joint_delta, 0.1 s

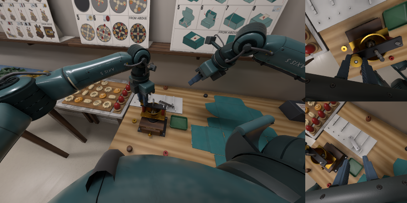R joints 133 90 -116 130 -91 75 25, 400 -329 273, 48 15 -87, 29 -96 0, 32. L joints 88 -3 -84 75 -93 95 11, 438 -99 188, 0 0 -100, -92 -38 0, 26. Torso joints 441. Base. Head -20 46. Camera 105 -27 530, 66 -24 -72, -34 -94 0

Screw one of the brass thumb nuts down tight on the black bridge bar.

R500499500499500500500500 L503502493500506495209495 B500500500 E500500
